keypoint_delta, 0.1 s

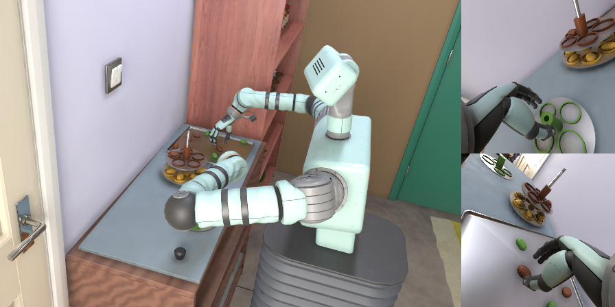R 66 891 1626, 0 100 -1, -87 -1 -49, 35, tips 12 16 104, 18 63 105, 3 63 105. L 2 863 1180, 3 99 14, 97 0 -23, 45, tips 13 -10 104, 18 -68 105, 3 -68 105. Base. Camera 948, 6 50 86, 99 -12 0

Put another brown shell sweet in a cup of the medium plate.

R500505500t500500500i500500500m500500500 L500500500504500499496500501t500501500i500500500m500501500 B500500500
